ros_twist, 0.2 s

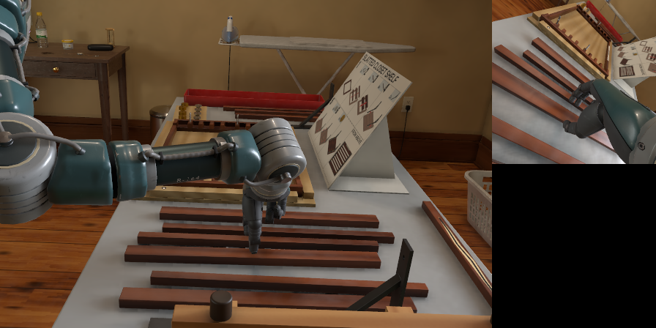R 442 -349 47, 0 0 -100, 33 94 0, 38, tips 15 20 125, 24 73 125, 6 73 125, -10 40 66, -21 39 59. Base. Camera 166 -991 464, 34 86 -38, 93 -35 5

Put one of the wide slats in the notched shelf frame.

twist: {linear: {x: 0.003, y: -0.010, z: -0.078}, angular: {x: 0.01, y: 0.05, z: 0.00}}
gripper: {position: 0.034}
thumb: {thumb_x: 0.000, thumb_y: 0.016, thumb_z: -0.003}
index: {index_x: 0.000, index_y: -0.014, index_z: -0.001}
middle: {middle_x: 0.000, middle_y: -0.015, middle_z: 0.000}
ring: {ring_x: 0.000, ring_y: 0.000, ring_z: 0.000}
little: {little_x: 0.000, little_y: 0.000, little_z: 0.000}
cmd_vel: {linear: {x: 0.000, y: 0.000}, angular: {z: 0.00}}
